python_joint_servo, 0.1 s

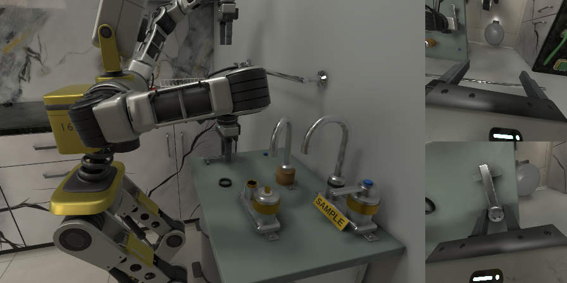R joints 102 12 -104 104 -81 76 -96, 362 15 19, 0 0 -100, -9 100 0, 33. L joints -25 147 53 68 -45 114 -153, 406 268 387, 0 0 -100, 0 100 0, 110. Torso joints 324. Base. Camera 212 -699 379, 13 91 -39, 99 -15 -1
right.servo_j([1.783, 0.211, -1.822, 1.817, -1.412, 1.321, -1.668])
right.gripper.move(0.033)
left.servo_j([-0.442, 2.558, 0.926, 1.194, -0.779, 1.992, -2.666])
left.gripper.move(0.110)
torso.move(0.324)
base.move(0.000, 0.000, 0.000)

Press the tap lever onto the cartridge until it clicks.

right.servo_j([1.825, 0.263, -1.788, 1.855, -1.371, 1.360, -1.684])
right.gripper.move(0.000)
left.servo_j([-0.441, 2.559, 0.927, 1.195, -0.778, 1.992, -2.665])
